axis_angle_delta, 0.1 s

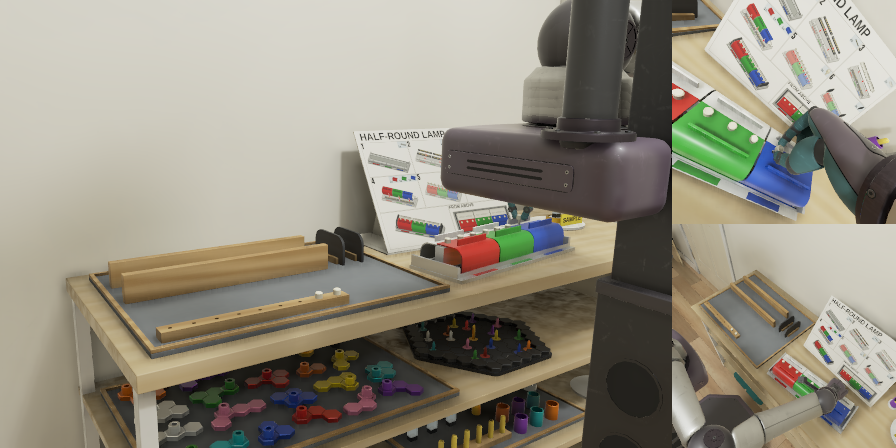R 468 -396 91, 2 1 -100, 99 11 2, 1, tips 15 35 125, 16 58 125, 6 44 64, -10 41 58, -22 41 52. Base. Camera -440 708 369, 81 -54 -22, -55 -83 1

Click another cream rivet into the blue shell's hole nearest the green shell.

position: 0.0 0.0 -0.8; rotation: 0.30 -0.95 -0.06 0.5; gripper: 0.0; thumb: 0.1 0.9 -0.3; index: 0.1 -0.8 -0.2; middle: 0.0 0.0 0.0; ring: 0.0 0.0 0.0; little: 0.0 0.0 0.0
base: 0.0 0.0 0.0
